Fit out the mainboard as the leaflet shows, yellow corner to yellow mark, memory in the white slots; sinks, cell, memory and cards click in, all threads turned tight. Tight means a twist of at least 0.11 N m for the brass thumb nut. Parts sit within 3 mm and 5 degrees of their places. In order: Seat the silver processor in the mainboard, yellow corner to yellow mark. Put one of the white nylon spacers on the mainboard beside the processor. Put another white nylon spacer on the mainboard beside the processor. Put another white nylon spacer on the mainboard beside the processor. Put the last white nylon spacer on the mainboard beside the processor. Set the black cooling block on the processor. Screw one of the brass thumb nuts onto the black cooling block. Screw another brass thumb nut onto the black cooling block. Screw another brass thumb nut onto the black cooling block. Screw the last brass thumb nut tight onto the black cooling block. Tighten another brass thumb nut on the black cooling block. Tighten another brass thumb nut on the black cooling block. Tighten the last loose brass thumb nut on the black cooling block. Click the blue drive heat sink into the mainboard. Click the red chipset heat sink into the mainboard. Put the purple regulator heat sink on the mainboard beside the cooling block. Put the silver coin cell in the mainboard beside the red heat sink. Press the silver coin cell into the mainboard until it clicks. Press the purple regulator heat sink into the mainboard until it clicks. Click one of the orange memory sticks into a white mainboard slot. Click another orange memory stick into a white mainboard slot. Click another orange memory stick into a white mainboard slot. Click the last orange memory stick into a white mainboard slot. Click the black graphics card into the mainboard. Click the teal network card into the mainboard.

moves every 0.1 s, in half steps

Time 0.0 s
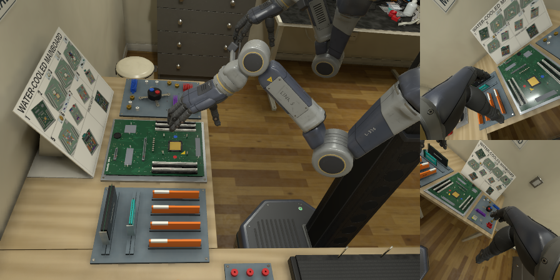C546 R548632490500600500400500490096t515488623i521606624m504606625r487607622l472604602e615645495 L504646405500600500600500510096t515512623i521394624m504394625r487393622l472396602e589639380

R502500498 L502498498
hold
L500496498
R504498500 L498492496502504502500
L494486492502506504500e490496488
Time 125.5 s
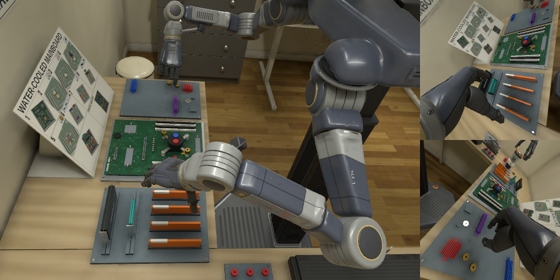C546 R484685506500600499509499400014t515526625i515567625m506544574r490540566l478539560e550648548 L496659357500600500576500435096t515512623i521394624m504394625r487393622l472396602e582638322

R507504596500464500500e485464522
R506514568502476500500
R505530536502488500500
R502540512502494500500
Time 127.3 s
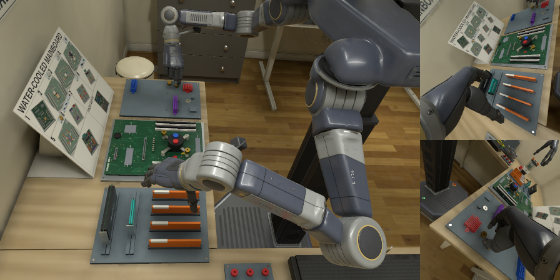C546 R484697518500600500525500403014t515526625i515567625m506544574r490540566l478539560e549647549 L496659357500600500576500435096t515512623i521394624m504394625r487393622l472396602e582638322

hold
hold
R502512498
R502524496
R502526498
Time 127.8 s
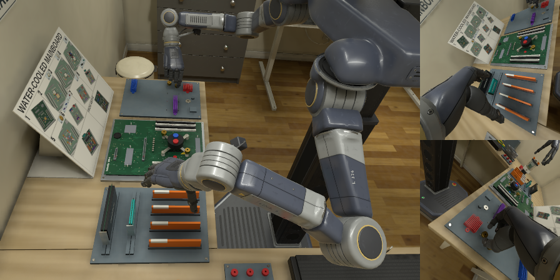C546 R484700518500600500525500403014t515526625i515567625m506544574r490540566l478539560e549648548 L496659357500600500576500435096t515512623i521394624m504394625r487393622l472396602e582638322

R502520500
R502510500
hold
hold
Rt500506500i500496500
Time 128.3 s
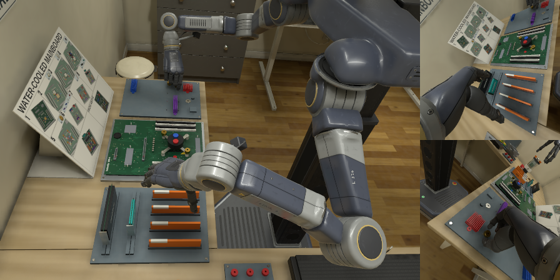C546 R484702518500600500525500403014t515526625i515567625m506544574r490540566l478539560e549649548 L496659357500600500576500435096t515512623i521394624m504394625r487393622l472396602e582638322

Ri500495500
Rt500506500i500495500
Rt500506500i500495500
Rt500501500
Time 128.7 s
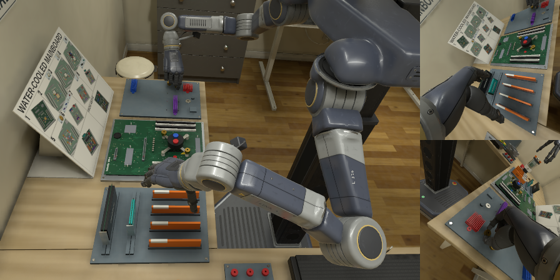C546 R484702518500600500525500403006t515532625i515562626m506544574r490540566l478539560e549649548 L496659357500600500576500435096t515512623i521394624m504394625r487393622l472396602e582638322

Rt500505498i500494498r500500499l501500499
Rt501511496i502489496m500500497r500500497l501500498
Rt501516495i502487495l501500497
Rm500500497r500500497
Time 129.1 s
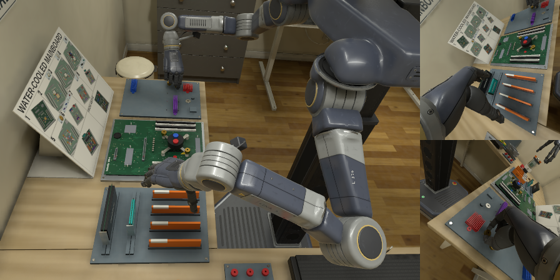C546 R484702518500600500525500403004t515533624i516560625m506544572r490540564l479540558e549649548 L496659357500600500576500435096t515512623i521394624m504394625r487393622l472396602e582638322

Ri502487495m500500497r500500497l501500498
Rm500500497r500500497l500500498
Rm500500497r500500497l500500498
hold
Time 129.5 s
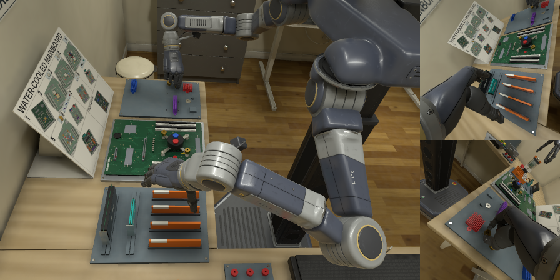C546 R484702518500600500525500403004t515533624i516560625m506544568r490540560l479540555e549649548 L496659357500600500576500435096t515512623i521394624m504394625r487393622l472396602e582638322

R502498500i502487496m500500497r500501497l500501498
R502486500
R502472500e498488510
R500458500m500500497r500501498l500501498e498482514
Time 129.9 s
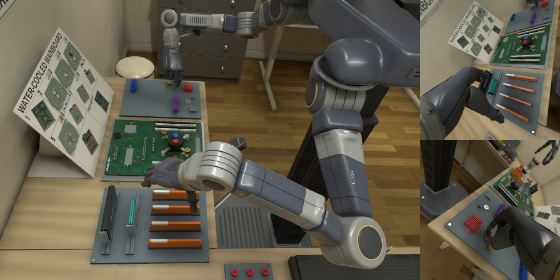C546 R484698518500600500525500403004t515534624i516560625m506544566r490541558l478541553e549647549 L496659357500600500576500435096t515512623i521394624m504394625r487393622l472396602e582638322

R502448500
R502442498
R504446492m500501499r499502499
R509462464500490500500
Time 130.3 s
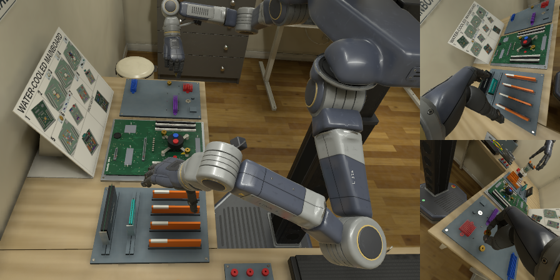C546 R485687516500600500525500403004t515534624i515561625m506545563r490542556l478541551e549644551 L496659357500600500576500435096t515512623i521394624m504394625r487393622l472396602e582638322

R514478434500478500500e478496495
R519490411500472500500e470502487
R521496399500470500500e463508479
R523500395498468500500e457508471
